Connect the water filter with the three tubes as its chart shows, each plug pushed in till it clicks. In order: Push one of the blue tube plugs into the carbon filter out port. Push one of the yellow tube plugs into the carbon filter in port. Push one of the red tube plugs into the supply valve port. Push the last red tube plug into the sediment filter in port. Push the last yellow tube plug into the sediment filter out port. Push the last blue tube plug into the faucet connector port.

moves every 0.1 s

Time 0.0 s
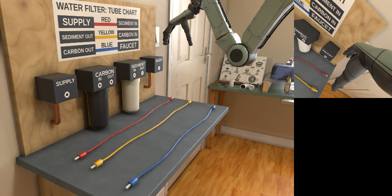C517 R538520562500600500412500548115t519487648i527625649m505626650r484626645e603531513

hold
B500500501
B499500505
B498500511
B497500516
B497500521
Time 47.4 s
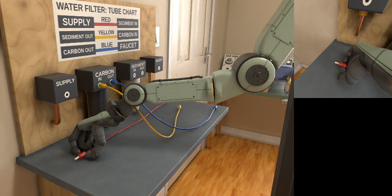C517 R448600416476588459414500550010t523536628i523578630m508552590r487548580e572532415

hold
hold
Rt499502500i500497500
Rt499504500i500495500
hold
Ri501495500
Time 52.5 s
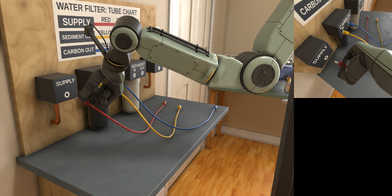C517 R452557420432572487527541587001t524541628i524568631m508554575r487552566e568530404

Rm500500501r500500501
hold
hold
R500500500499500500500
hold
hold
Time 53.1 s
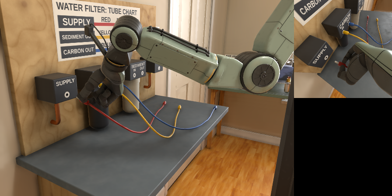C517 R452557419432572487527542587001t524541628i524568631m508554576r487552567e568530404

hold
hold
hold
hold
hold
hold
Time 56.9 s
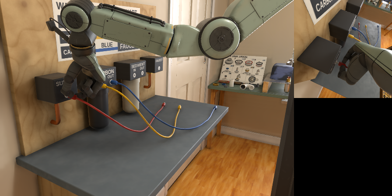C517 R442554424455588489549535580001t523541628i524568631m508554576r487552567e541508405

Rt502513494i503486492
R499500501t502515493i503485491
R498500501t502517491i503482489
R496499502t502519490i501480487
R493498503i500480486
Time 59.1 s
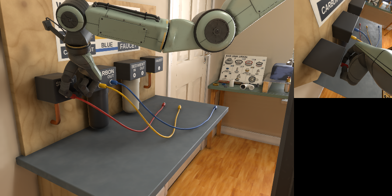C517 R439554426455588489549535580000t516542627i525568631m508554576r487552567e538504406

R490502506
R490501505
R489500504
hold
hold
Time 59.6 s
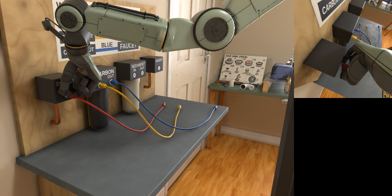C517 R439554426455589490550535580000t516542627i525568631m508554576r487552567e537504406

hold
hold
R493500503
R496500501
R499500500
R501500499
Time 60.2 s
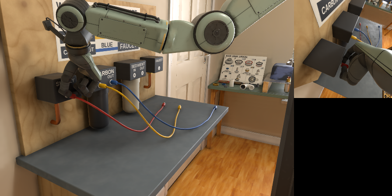C517 R439554426454588489549535580000t517542627i526568631m508554576r487552567e538505406

R501500499
R500500498
hold
hold
Rt505514493i502485491
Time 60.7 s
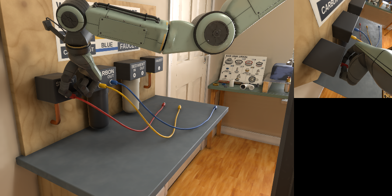C517 R439554426455588489549535580000t518542628i526568631m508554576r487552567e538505406

Rt501505498i500495497
Rt500499500i501500500
R501501499i501500500
Ri501500500
R500501500t500499500i500501500
Rt500497500i500503500
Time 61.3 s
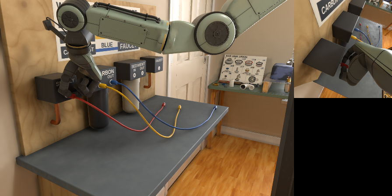C517 R439554426454588489549535580003t518540628i526570632m508554576r487552567e539505406

Rt501493501i499508499m500499504r500498503
Rt503492501i498508499m500498508r500497507
Rt503497501i498504499m500498509r500497508
Rt503501501m500499508r500498508
Rt502503500m500500506r500499506
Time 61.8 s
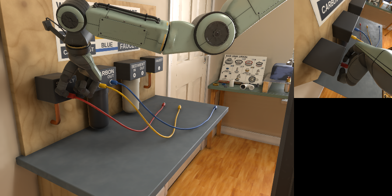C517 R439554426454588489549535580012t521534629i523578631m508552585r487549576e539505406

Rt501502500i500499500
Rm500501502
R501500500m500500501
R503500498501502500500
R505501497501503500500
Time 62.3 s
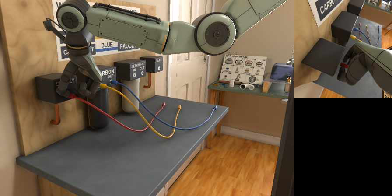C517 R440554425454588491550535579009t522536629i523577631m508552589r487548579e539506406

R505501496501503500500
R505501497501503500500
hold
R501500499500501500500
R500499500
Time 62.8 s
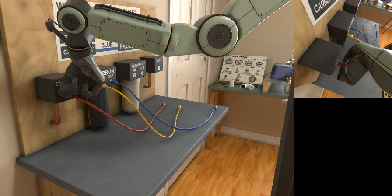C517 R442555424454588493553534578009t522536629i523577631m508552589r487548579e540507405

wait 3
Rt500503500i500497500
Rt500504500i500495500
Ri501495500
Rt500503500i501495500
Rt500497500i501495500
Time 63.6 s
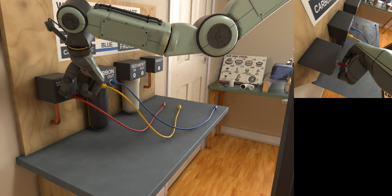C517 R441555424454588493553534578004t522539629i524572631m508552589r487548579e540507405

Ri500495500
Rt500502498i500497498
Rt501511495i501491494m500500497r500501497
Rt502518491i503486490m500500496r500500496
Rt502518491i503485490
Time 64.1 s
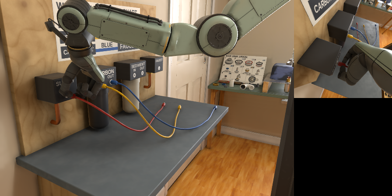C517 R441555424454588493553534578001t522540628i525568629m508552587r487549577e540507405

Rt502516493i503485492m500500496r500500497
Rt502515494m500500496r500500497
Rt502516492i502483491m500500496r500500497
Rt502517491i502483490m500500496r500501497
Rm500500496r500501497
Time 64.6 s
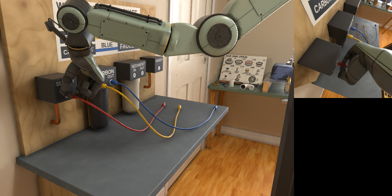C517 R441555424454588493553534578000t522541628i525568630m508552581r487549572e540507405

Rr500501497
R498500500m500501497r500501497
R496499502
R494499503
R492499504m500501499r500502499
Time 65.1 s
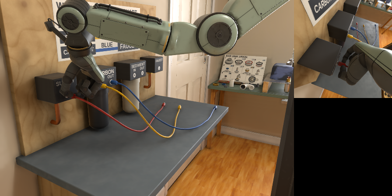C517 R441555425454589493554534577000t522541628i526568630m508553577r487550568e539506405

R490499505
R489499506
R489499506
R490499505
R491499504
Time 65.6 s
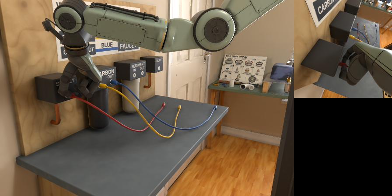C517 R439555426454589493554534577000t519542627i526568630m508554576r487552568e537504405

R490499505
hold
hold
hold
R494499503
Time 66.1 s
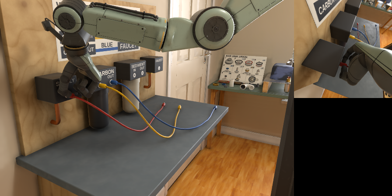C517 R439554426454588493554534577000t518542627i526569631m508554576r487552568e537503405

R497499502
R499500501
R501500500
R502500500
R502500499
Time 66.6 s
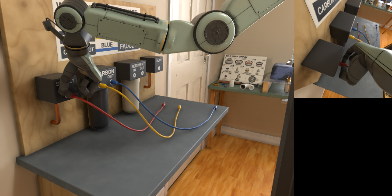C517 R439554426454588493553534577000t520542627i527568631m508554576r487552568e538505405

hold
R502500499
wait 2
R501500499t502509496i500491495
R500500500t499500500i500499500
Rt500499500i500501500
R500500500
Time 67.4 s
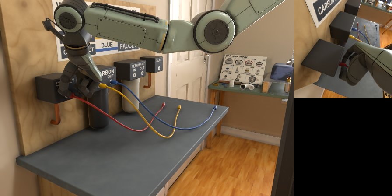C517 R440554426454588493553534578002t519540628i526569631m508554576r487552568e538505405

R500500500t501499500i500501500
R501498500
R505490498500500501500t501495501i500505500m500500501r500500501
R510482497t502491502i499511499m500499506r500498505
R517478500501502504500t502489502i497513499m500498509r500499506
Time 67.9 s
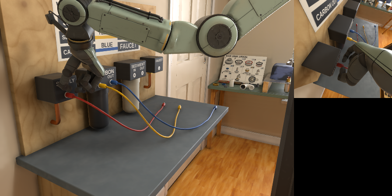C517 R442549425452588493553535577013t521533629i526578631m508553579r487551570e540507405

R522476505502504507500t501490501i496512499m500498509r500499506
R526478511503505509500t500489502i497510500m500500507r500499506
R527480515504505510500t497489508i497510506m500500505r500498505
R529481518504506512500t497489513i497510511r500498504
R532479520504507513500t498491515i497510516r500499503
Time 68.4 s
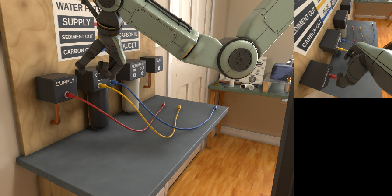C517 R457536433436577504553541575038t519516640i520595639m508552589r487549579e554521406

R535479523505508514500t503491511i499508513
R537482526505509513500t502489506i500510508
R538488530505508511500t502489502i500510503
R537497534505508507500i500509501
R537506537505508503500t500495500
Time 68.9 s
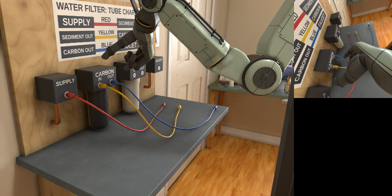C517 R477529449424562520555545571060t521502649i519611650m508552589r487549580e573532409

R535513538505507500500t499498500
R532518539505506497500t498499500
R530523538504505495500
R528526537503505493500
R527529537503505491500
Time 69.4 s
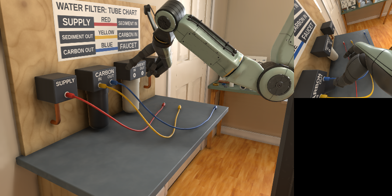C517 R494541470432566531565535568063t519500648i520612650m508552589r487549580e587538413

R524530536503504491500
R523532535503504490500
R523533535502504489500
R522534535502504489500
R522533535502504489500
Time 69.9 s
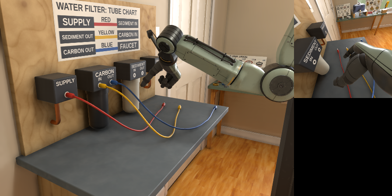C517 R508560490448577538574519564062t519500648i520612650m508552589r487549580e593539417

R522533534502504489500
R521532533502504490500
R518529530502503491500
R516525526502503492500
R513520521502502493500
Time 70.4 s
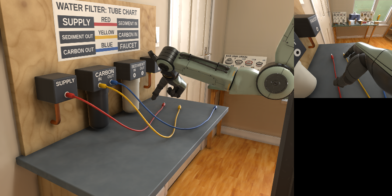C517 R519576507464583543580504560062t519500648i520612650m508552589r487549580e593539421

R509515516502502495500
R505508508
hold
hold
hold
hold
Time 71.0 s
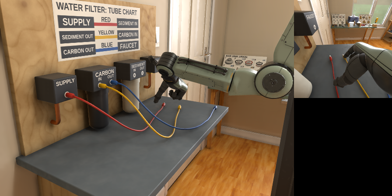C517 R521579510467583544581500559062t519500648i520612650m508552589r487549580e592539422

R493507501498500497500
R486515502496500495500
R484523503495501495500
R487528502496501496500
R493527501
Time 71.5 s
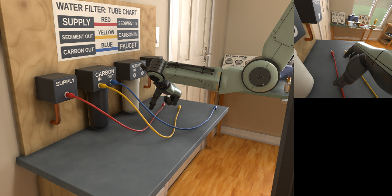C517 R515589511474588540581498558062t519500648i520612650m508552589r487549580e583535426

R500521499499500500500
R507513495
R513507491
R521503487
R528502483
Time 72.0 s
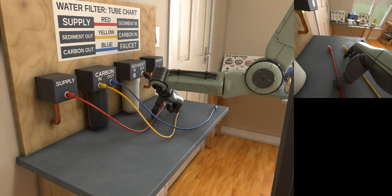C517 R520595507474588539581499558063t522500649i520612650m508552589r487549580e587537424

R534501479
R535501478t497501500
R531501481
R525500485t497502500
R518497490t497502500
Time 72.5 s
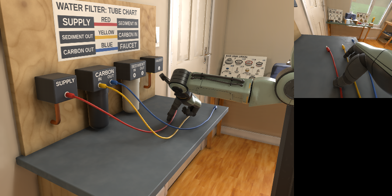C517 R536595497473588539581499558063t520500648i520612650m508552589r487549580e605542414

R511491494
R506482496
R503476498500501499500t501500500
R500482504501506500500
R497491510502512501500
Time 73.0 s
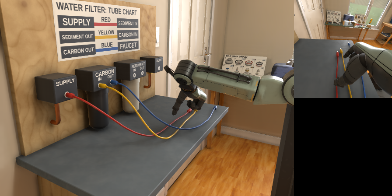C517 R540586496475588540583499555062t518501648i520612650m508552589r487549580e607542413

R495496515503516501500t501499500
R494497516503518501500
R494496516503519501500
R495495516503518501500
R495496514503516501500
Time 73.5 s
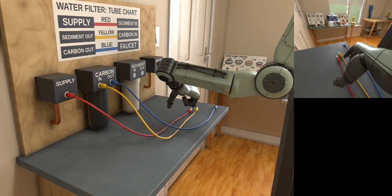C517 R537584505488585551597498525062t519501648i520612650m508552589r487549580e591538423

R495496512502514501500
R496497510502512501500
R498498508501509501500
R499499504500505501500
R500499501
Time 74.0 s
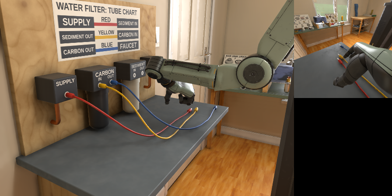C517 R536583510497583555600500505062t519501648i520612650m508552589r487549580e581534429

hold
hold
R503503501499501500500t500503500i500499500
R505505502498503500500t500506500i500495500
R506505502497504500500t500509500i500492500
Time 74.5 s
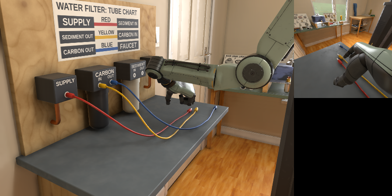C517 R537584510499584554600500503059t519503649i520611650m508552589r487549580e581533430

R507505502497503500500t500509498i500490498
R507506502497503500500t500510492i500489492
R507506502497504500500t502512484i501489487
R507505503497504500500t502510482i502490483
R507506503497504500500i502491488
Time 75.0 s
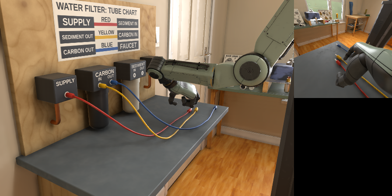C517 R541587511502587549600500496032t521521634i521592637m508552589r487549580e580532433

R506506502497503500500t501505495i502491494
R506505502497503500500t500507499i501491499
R507505502497504500500t501510500i501494500
R507506502497504500500t500508500i500494500
R506506503497503501500t500504500i500496500
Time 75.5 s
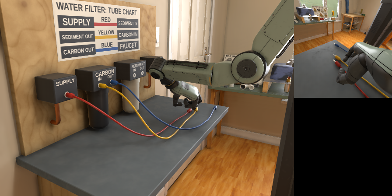C517 R545591512505590544599500489016t522531629i523580631m508552589r487549580e579531436

R506504503498503501500t500500499
R503502501499502500500t500500499
Rt500502500
R500500500t500499500i500499499
Rt501502499i501497498m500500498r500500498
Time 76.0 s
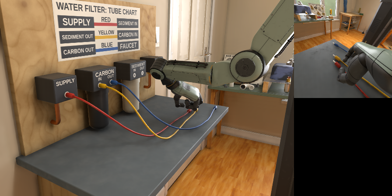C517 R547592513506590542599500486013t522533629i523577631m508552589r487549580e579531437

Rt500502500i500500499m500501500r500499500
R500504502499500500500i500501500r500499500
R500508504498501500500r500500501
R501509505
R501508504499501501500
